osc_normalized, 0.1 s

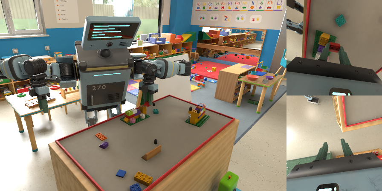R 419 -369 168, 1 0 -100, 92 39 0, 42. L 400 191 110, 0 0 -100, 87 49 0, 30. Base. Camera 1383 -243 598, -85 35 -38, 37 93 2

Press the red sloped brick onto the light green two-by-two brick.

[0.000, 0.000, 0.000, 0.000, 0.000, 0.000, 0.23, 0.007, -0.142, 0.005, -0.005, -0.003, -0.034, 1.00, 0.000, 0.000, 0.000]
